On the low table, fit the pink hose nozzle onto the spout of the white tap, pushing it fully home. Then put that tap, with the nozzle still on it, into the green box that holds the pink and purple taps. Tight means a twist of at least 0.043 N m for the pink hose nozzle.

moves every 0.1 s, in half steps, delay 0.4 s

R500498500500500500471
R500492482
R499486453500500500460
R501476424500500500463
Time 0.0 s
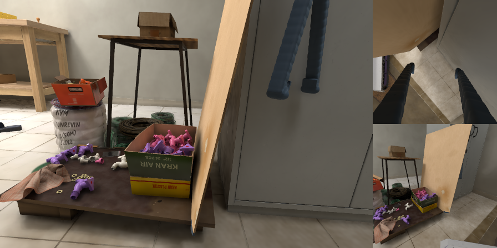C517 R572519384500600500575500566190e528330333

R500472403500500500460
R496466386500500500470
R491462377499500502464
R483460375
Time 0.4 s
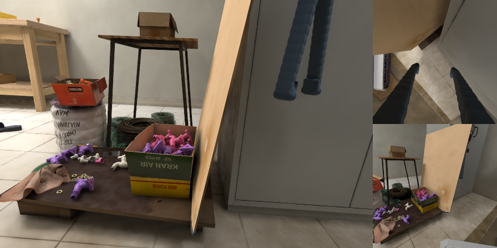C517 R572517378500600501575499566144e528327331

R473458377497500503460
R458456383496500501471
R441454391494500501460
R422452405495500503472
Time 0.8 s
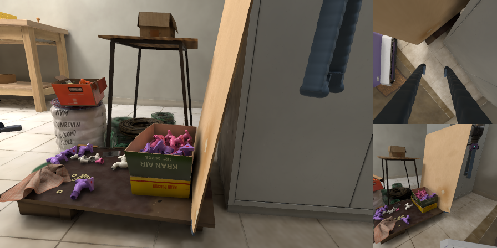C517 R570510353501600502575498566076e532312318

R405452422497500503470
R389456440495500503500
R378460461493500506500
R372472487492498508500
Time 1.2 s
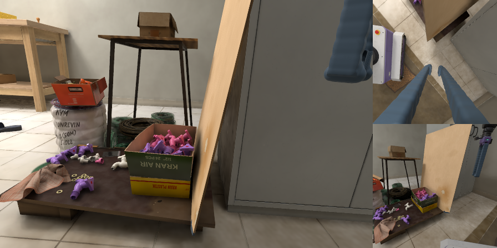C517 R562502331501600502575498566030e531296305

R368482508488496511500
R370494531486494511500
R377506552488494511500
R384516566490496509500
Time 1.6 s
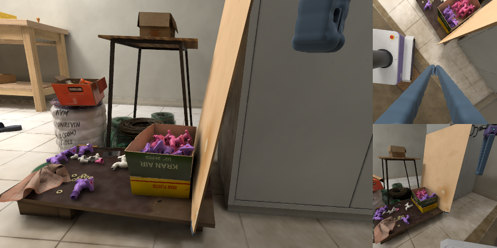C517 R539493317501600501575499566000e520282301

R393524579489498507500
R399530587491500504500
R405534592495504503500
R409536595497508503500
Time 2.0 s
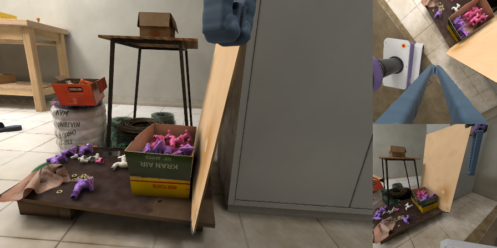C517 R509492325496600493573508568000e504280314

R415540600498510500500
R420546605500514500500
R424548604500516498500
R431550607501520498500
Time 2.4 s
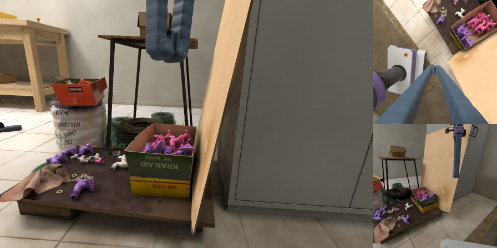C517 R488499343495599485573514567000e485288333

R435554610503522497500
R442556612505524497500
R447558613505524495500
R451560614507526494500
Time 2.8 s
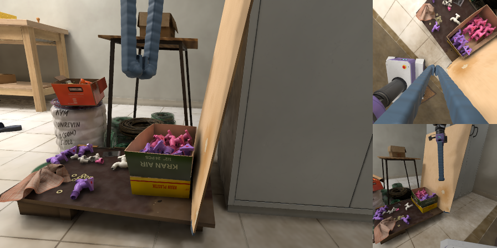C517 R471508365497598482580514558000e469301348

R453562616509526496500
R455560615509526496500
R455560613511526495500
R455562615511524495500
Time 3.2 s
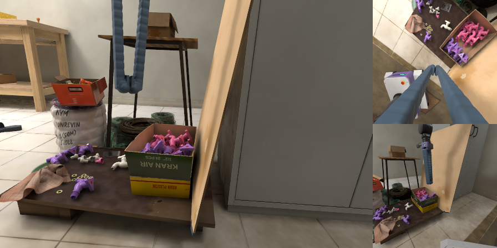C517 R460521389498598482590510544000e457318360

R455562615514524497500
R457560613516522498500
R458558609516518498500
R460552602516516498500
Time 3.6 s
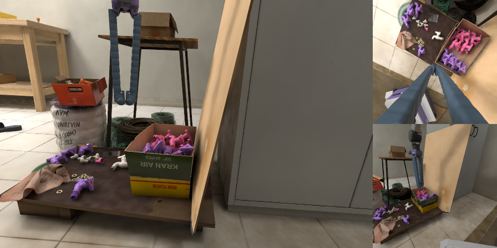C517 R450534413500599485596504526000e448338368

R466550590516512500500
R470540581515508501500
R475536570513506501500
R480528556511504502500
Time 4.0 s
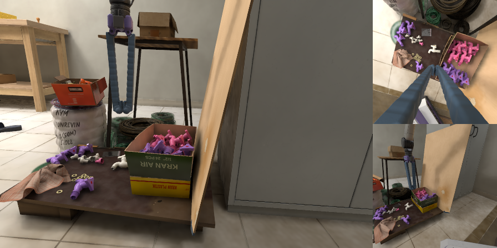C517 R441547436500600491599501512000e441359372

R485520541
R490512527
R493506516
R498500509
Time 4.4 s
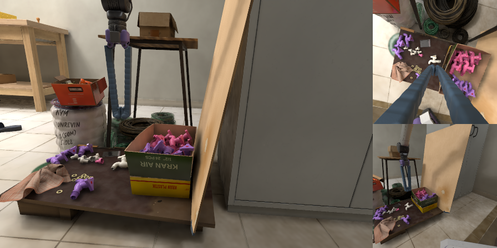C517 R435556452500600497600500506000e437378373

hold
R500498500
hold
hold
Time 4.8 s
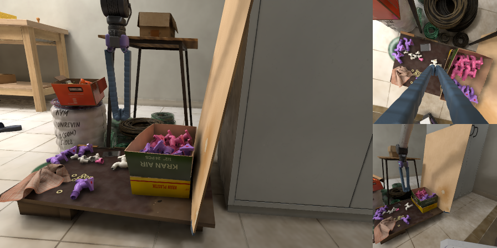C517 R433558457500600499600500505000e435386373

hold
hold
R500494500
hold
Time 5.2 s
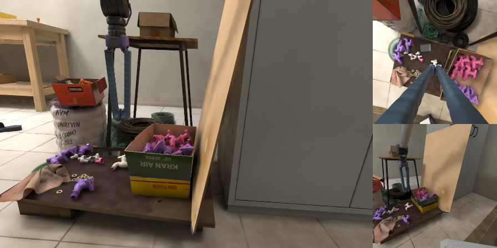C517 R433558457500600500600500505000e435386373

R502494500
hold
hold
R500498500
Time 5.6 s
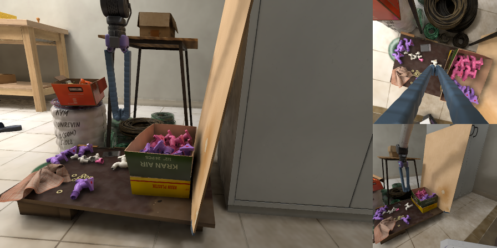C517 R433558457500600500600500505000e435385373

R500508500e498514500
R500524500e498530500
R500536498e498538500
R500532500e500536500
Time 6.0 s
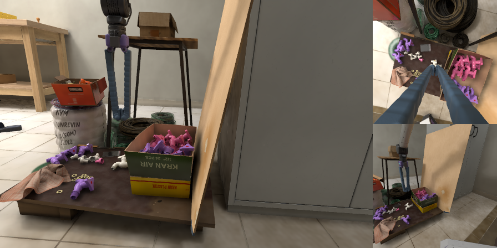C517 R433558457500600500600500505000e436385373

R500520500e500522498
hold
hold
R505510505504480499500
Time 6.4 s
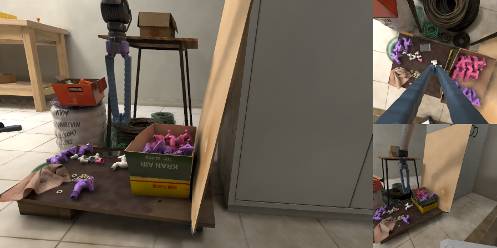C517 R433563458500600500600500505000e435390373

R509524510506458499500
R511530512507442496500
R510526514509434496500
R507524513511430495500
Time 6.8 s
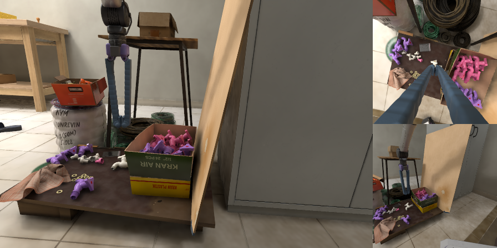C517 R433566458500600500600500505000e435393373

R509524512511430493500
R509522512510430491500
R509522510510428491500
R509524512510428489500
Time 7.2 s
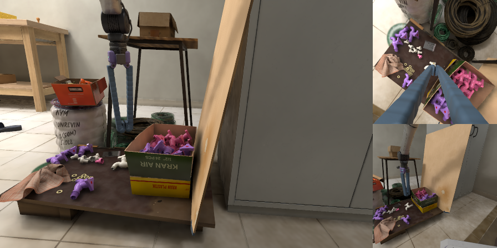C517 R435572460501600505590497543000e436396373

R509528512510432489500
R513538513508442490500
R519548512508454492500
R523552509505474495500
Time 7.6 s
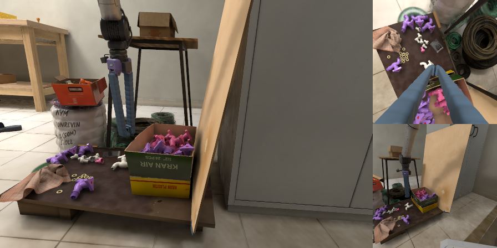C517 R437578463502599513555488582000e436397373

R525550502
R523542501
R516530500
R510516500
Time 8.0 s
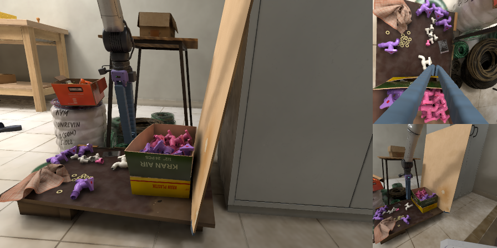C517 R441588466502598520511480597000e438403372

R506508501
hold
hold
hold
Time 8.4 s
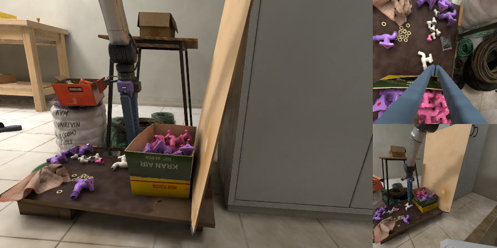C517 R445597466502598520510480597000e441415370

hold
R500518498502498500500
R500538498
R500550498
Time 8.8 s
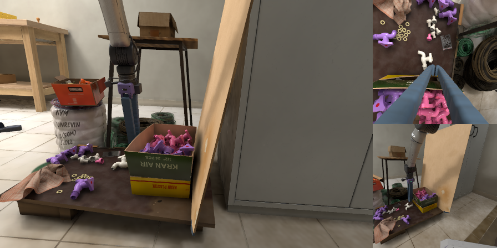C517 R445598466502598520511480597000e442416370

R500542502
R500536500
R501528496500500500500
R499514478494500501500
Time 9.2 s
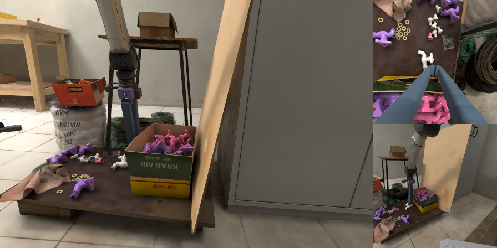C517 R445604466502598520510480597000e441421369

R496504458488500501500
R495496454488500501500
R497498453488500501500
R498498455488500501500
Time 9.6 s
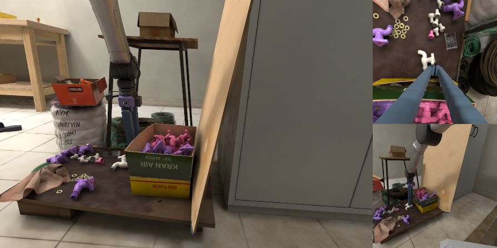C517 R445611465502598519510481598000e441434365

R496498456486500501500
R494498458488500501500
R490498459488504503500
R486498460492524502500
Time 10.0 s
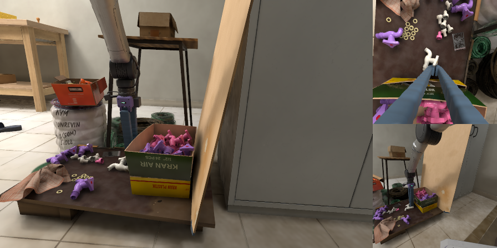C517 R444612455502599511510489599000e441433365

R486498460494548501500
R481496463496562501500
R478496466498568500500
R473496465498570500500
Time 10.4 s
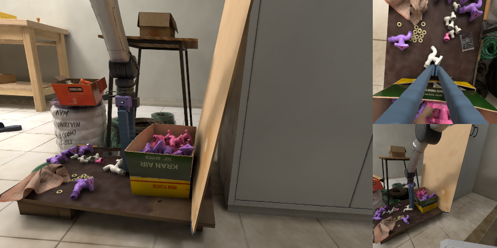C517 R442612446500600503513497599000e441432365

R474490469500568502500
R485470473501556504500
R497446478503544505515
R492444475506546507500
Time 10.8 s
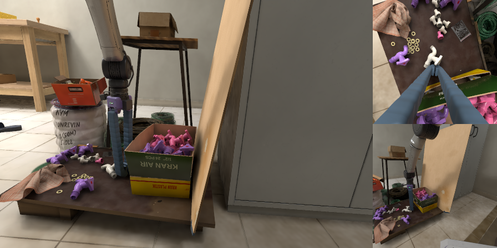C517 R439612439501600501551499586000e438425368

R481462470508552506534
R472482470505544505500
R469494474503528503500
R478500485500514502500
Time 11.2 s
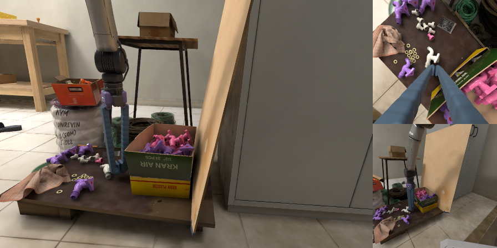C517 R435605433499600505584498554008e437411371

hold
R500496498
R500496500500500502500
hold
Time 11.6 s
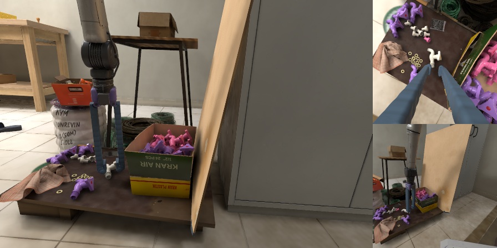C517 R429602427498599510596499528034e434399373

hold
R491510504498484500500
R482524510498470500500
R482532512498476500500
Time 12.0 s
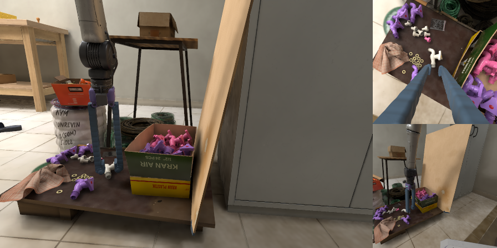C517 R429602427497599511596500527034e433399373

R487528513500488500500
R492524510
R495518505
R497508505
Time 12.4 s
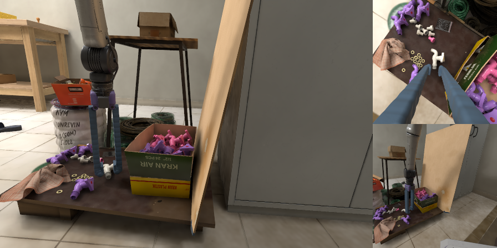C517 R427605428496600509593500537034e433403372

R499504504
hold
R500498498
hold
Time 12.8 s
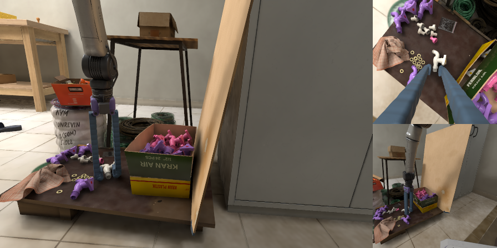C517 R425611431496600508591500542034e432411371

hold
hold
R500500500
R500504500
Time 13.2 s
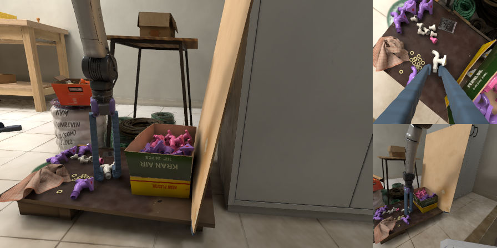C517 R425612431496600509591500542034e432412371

R500496500
hold
hold
hold
hold
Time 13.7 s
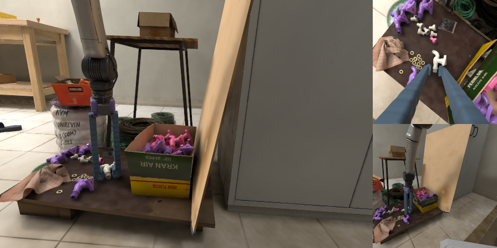C517 R425612431496600509591500542034e432412371

hold
R500498500500500500493
hold
R500496500
hold
R500496500500498500492
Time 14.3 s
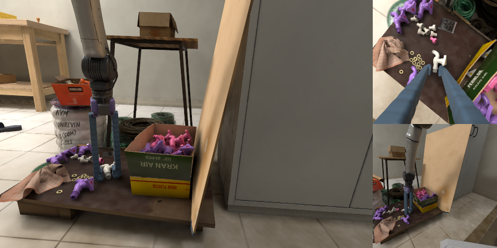C517 R425612431496600509591500542034e432412371

hold
hold
hold
R500496500502500500493
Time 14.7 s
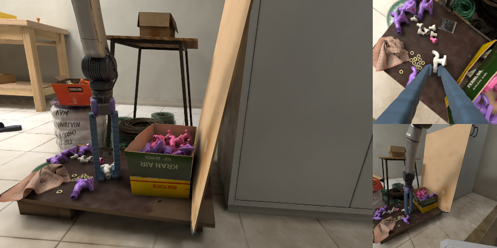C517 R425612431496600509591500542027e432412371

R500496500502500500504
hold
hold
hold
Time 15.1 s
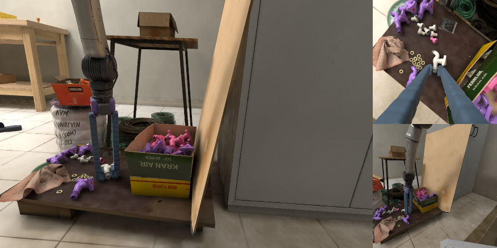C517 R425612431496600509590500543024e432412371

hold
R493492514499510502500
R487488530499520504500
R484488535499526506500
R485492530501524506500
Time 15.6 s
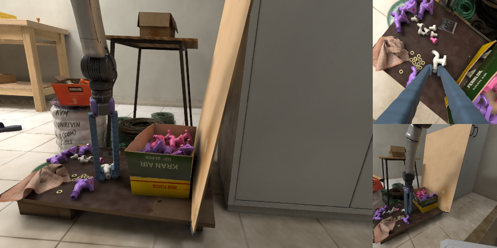C517 R425612431496599509590500543024e432412371

R487494524503516505500
R490496517503508503500
R494496510
R496496507
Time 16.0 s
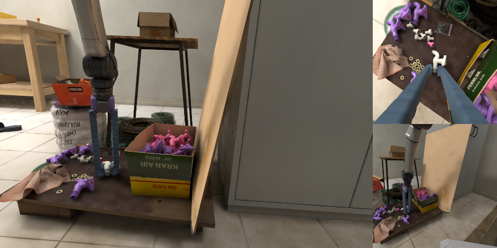C517 R423611436495600508595502532024e431414370

hold
hold
hold
R496498501500502500500
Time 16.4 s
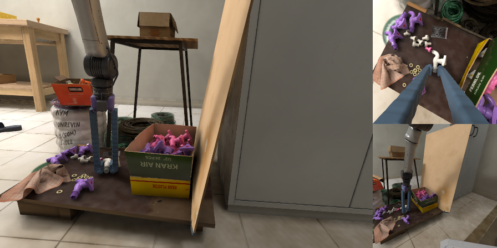C517 R421610440493599510597504524024e431415370

R492498502
R490498502500502500500
R490498502
hold
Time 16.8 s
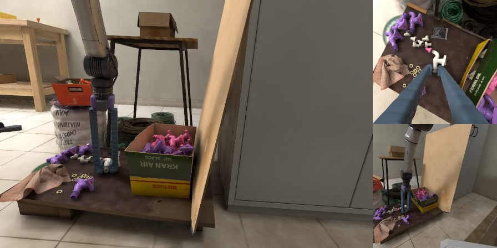C517 R420610440493599510597504524024e431416370

hold
hold
hold
R500496498
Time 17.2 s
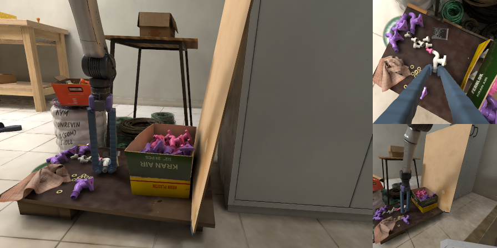C517 R418611441493599510597504523024e429417370

hold
hold
hold
R500498498
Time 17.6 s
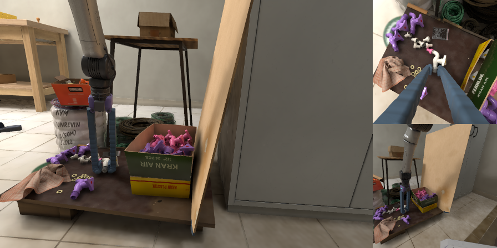C517 R418611441493599510597504523024e429417370

R500498498500498502500
R498498499
R496498501
hold
R498498500
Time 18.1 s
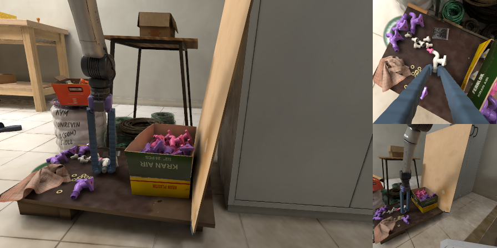C517 R418611440493599510597504523024e429417370

R498496500
R496496499
R496496499500502500500
R495496497
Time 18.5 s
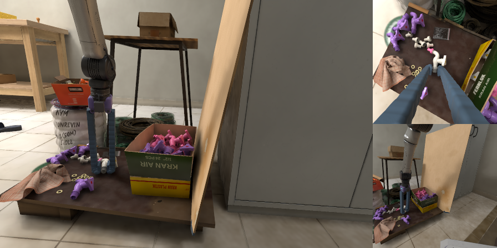C517 R417611440492599510597505524024e429417369

R497496495500502500500
R497496495500504500500
R495498495500504500500
R494498493500504500500
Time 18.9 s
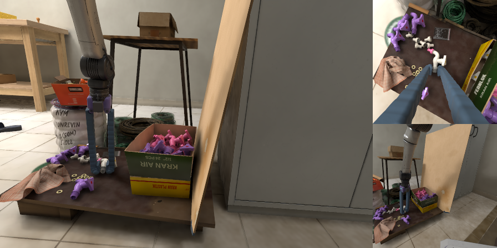C517 R417611440492599510597505523024e429417369

hold
hold
hold
R504494499
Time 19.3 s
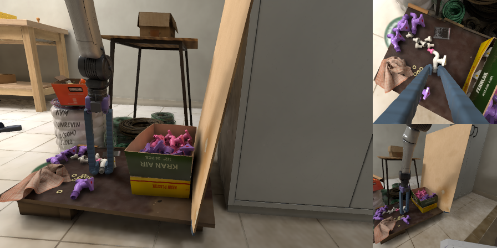C517 R415611439493599510598505520024e428416369

R512492497
R519486495
R526484496
R534484506500498500500
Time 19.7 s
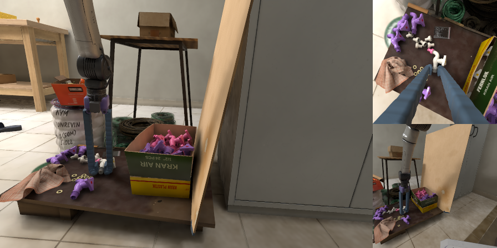C517 R415611439493599510598505520024e427416370

R538488520500492500500
R536494541500478500500
R535496560502468500500
R531498563506466499500
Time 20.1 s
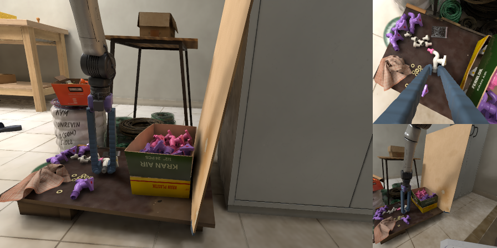C517 R420609438493599511598505520024e430413370

R526498560510468500500
R522496548510478500500
R517498535506488501500
R509496522
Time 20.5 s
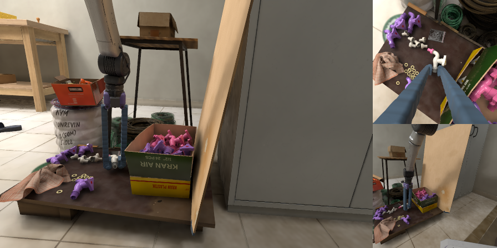C517 R428608447491599508593506537024e437420369

R505498511502498500500
hold
R500496500502500500500
R500496500
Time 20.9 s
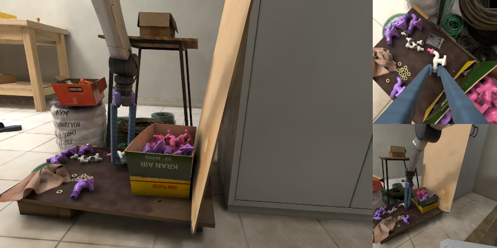C517 R432608456490599511586504550024e441430366

hold
R502498500
R502506500
R502512500499498502500
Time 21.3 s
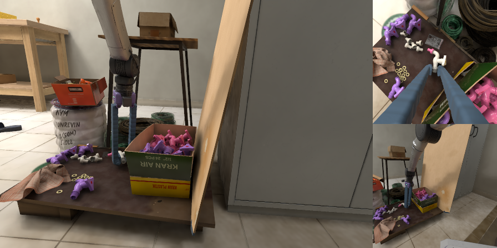C517 R432609457490599512586503551024e442431366

R500512500
R500508502500500502510
R500502502502502500507
hold
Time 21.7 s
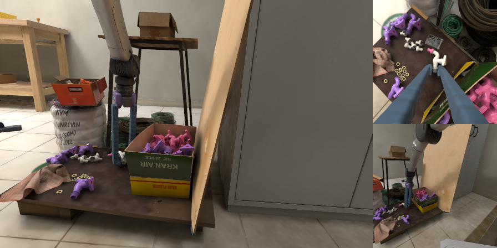C517 R433610457490599511586503551024e442432366

hold
hold
hold
R500492500
